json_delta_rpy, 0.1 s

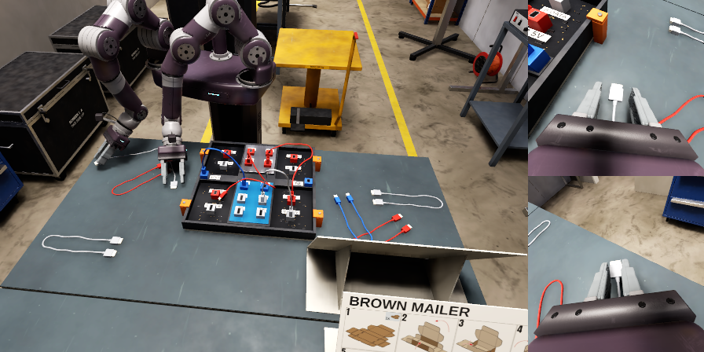R 410 -288 42, 69 -39 -60, -53 -84 -7, 23. L 395 11 19, 69 34 -63, 44 -90 0, 50. Base. Camera 1063 604 837, -68 -26 -69, -35 94 0

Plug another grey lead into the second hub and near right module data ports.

{"right": {"grip": 0.00}, "left": {"position": {"x": 0.4, "y": 0.1, "z": 0.2}, "grip": 0.10}}
